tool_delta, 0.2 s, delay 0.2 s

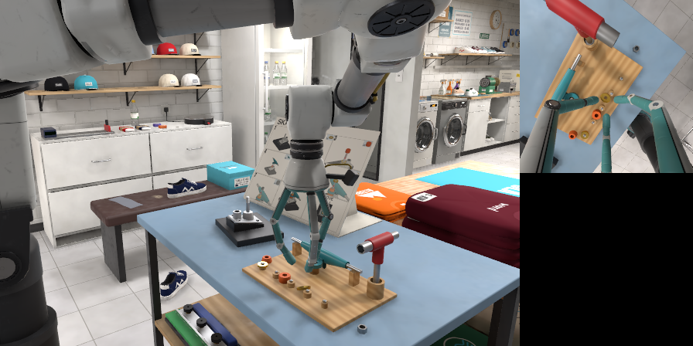R 85 363 717, 1 100 -3, -78 -1 -63, 35, tips 0 -24 200, 21 12 200, -20 12 200. Base. Camera 437, 0 25 97, 100 0 0

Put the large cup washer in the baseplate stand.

R488494505477541480501t500500500i500500500m500500500 B500500500
